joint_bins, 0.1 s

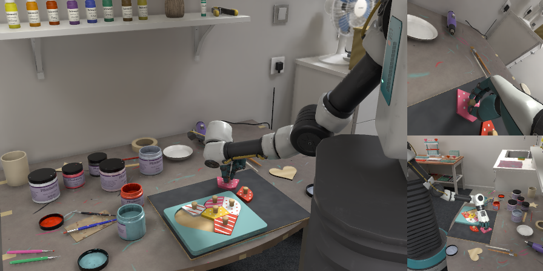R joints 23 20 45 -19 -72 101, 416 -535 38, 0 0 -100, -22 -98 0, 11, tips 15 33 125, 24 60 126, 7 59 126, -10 40 66, -21 39 59. Torso joints 349. Base. Camera 179 563 675, 26 -88 -40, -96 -28 -1

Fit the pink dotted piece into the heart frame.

126 129 133 129 125 127 0 128 128 128 128 128 128 128 128 128 128 129 127 128 128 127 128 128 128 128
